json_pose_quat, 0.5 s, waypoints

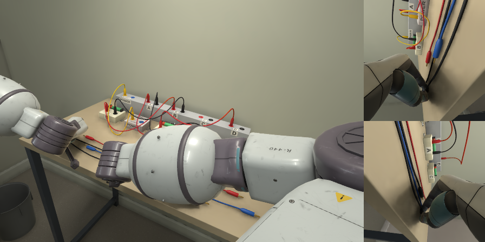R 675 -232 19, 2 -79 -62, 99 -8 13, 0, tips 19 45 153, 24 70 156, 8 54 91. L 693 306 17, 7 78 -62, -99 -2 -14, 0, tips 19 -46 153, 24 -71 156, 9 -54 90. Base. Camera 260 -314 483, 82 30 -48, 40 -91 11
{"right": {"position": [0.675, -0.232, 0.019], "rotation": [0.336, 0.679, 0.589, -0.280], "gripper": 0.000, "thumb": [0.019, 0.045, 0.153], "index": [0.024, 0.070, 0.156], "middle": [0.008, 0.054, 0.091]}, "left": {"position": [0.693, 0.306, 0.017], "rotation": [0.345, -0.665, 0.608, 0.262], "gripper": 0.000, "thumb": [0.019, -0.046, 0.153], "index": [0.024, -0.071, 0.156], "middle": [0.009, -0.054, 0.090]}, "base": [0.000, 0.000, 0.000]}

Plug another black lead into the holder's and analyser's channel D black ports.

{"right": {"position": [0.702, -0.233, 0.089], "rotation": [0.234, 0.719, 0.627, -0.187], "thumb": [0.022, 0.057, 0.150], "index": [0.026, 0.060, 0.152], "middle": [0.008, 0.054, 0.083]}, "left": {"position": [0.715, 0.259, 0.086], "rotation": [0.237, -0.707, 0.643, 0.173], "thumb": [0.022, -0.057, 0.150], "index": [0.026, -0.061, 0.153], "middle": [0.009, -0.054, 0.083]}}
